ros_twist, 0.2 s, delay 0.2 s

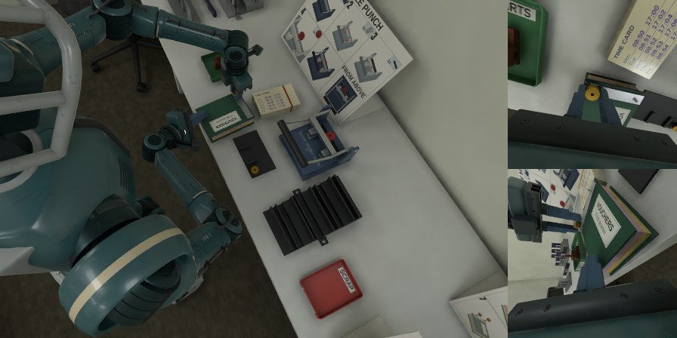R 422 128 856, 91 17 -37, -25 -49 -84, 0. L 556 115 863, 1 0 -100, -23 -97 -1, 24. Base. Camera 132 -342 1745, 30 24 -93, 72 -69 5

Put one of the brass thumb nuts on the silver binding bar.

right_twist: {linear: {x: 0.000, y: 0.000, z: 0.000}, angular: {x: 0.00, y: 0.00, z: 0.00}}
right_gripper: {position: 0.000}
left_twist: {linear: {x: 0.000, y: 0.000, z: 0.000}, angular: {x: 0.00, y: -0.01, z: -0.01}}
left_gripper: {position: 0.018}
cmd_vel: {linear: {x: 0.000, y: 0.000}, angular: {z: 0.00}}
